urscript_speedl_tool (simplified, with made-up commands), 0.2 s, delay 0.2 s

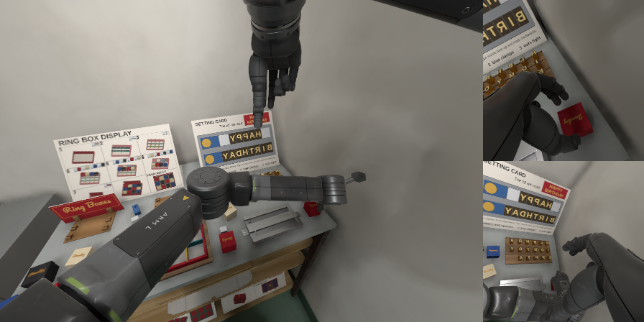R 41 104 320, 0 100 0, 25 0 97, 96, tips 15 -12 123, 24 105 124, 6 106 125, -10 40 66, -21 39 59. L 264 482 410, 29 96 7, 25 0 -97, 55, tips 15 -12 125, 24 -82 125, 6 -82 125, -10 -41 66, -21 -39 59. Base. Head 15 31. Camera 544, -1 58 82, 100 2 0

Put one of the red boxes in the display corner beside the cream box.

right: speedl(in_tool([0.000, 0.000, 0.000, 0.00, 0.00, 0.00]), a=5)
right: rq_move(0)
right: set_thumb([0.000, 0.000, 0.000])
right: set_index([0.000, 0.000, 0.000])
right: set_middle([0.000, 0.000, 0.000])
right: set_ring([0.000, 0.000, 0.000])
right: set_little([0.000, 0.000, 0.000])
left: speedl(in_tool([-0.020, -0.004, 0.053, -0.01, 0.00, 0.02]), a=5)
left: rq_move(109)
left: set_thumb([0.000, 0.000, 0.000])
left: set_index([0.000, 0.000, 0.000])
left: set_middle([0.000, 0.000, 0.000])
left: set_ring([0.000, 0.000, 0.000])
left: set_little([0.000, 0.000, 0.000])
set_base([0.000, 0.000, 0.00])
set_head([0.00, 0.00])
